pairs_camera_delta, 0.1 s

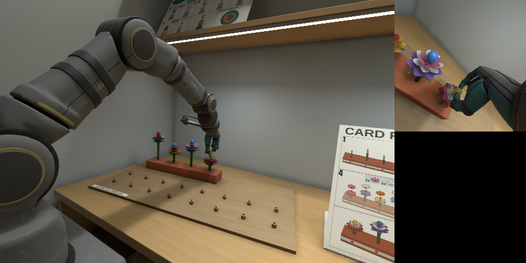R 53 85 767, -8 98 16, 53 -10 84, 5, tips 15 26 91, 15 49 92, 6 37 53. Base. Camera 314, 5 -99 -16

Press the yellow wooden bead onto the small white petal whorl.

position x=+0 y=+11 z=+2 rotation rx=+0.1 ry=+0.0 rz=-0.1 grip=-5 thumb thumb_x=+2 thumb_y=+17 thumb_z=-10 index index_x=+4 index_y=-16 index_z=-10 middle middle_x=+0 middle_y=+0 middle_z=+0 | base forward=+0 left=+0 turn_left=+0.0
